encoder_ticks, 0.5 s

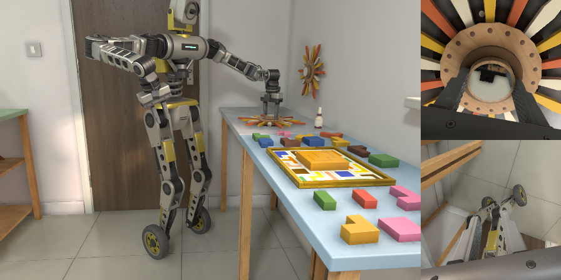R joints 70 80 -83 88 -69 79 20, 381 -411 940, -8 39 -92, -30 -89 -35, 28. L joints 46 48 -56 96 -118 92 -56, 445 265 872, 0 0 -100, 100 -8 0, 59. Torso joints 465. Base. Camera 1255 -1100 1145, -65 71 -26, 74 67 0
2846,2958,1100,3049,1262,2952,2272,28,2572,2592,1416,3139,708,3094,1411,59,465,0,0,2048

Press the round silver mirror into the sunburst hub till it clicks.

2847,2959,1100,3049,1262,2952,2272,28,2576,2594,1417,3145,711,3100,1415,75,466,0,0,2048
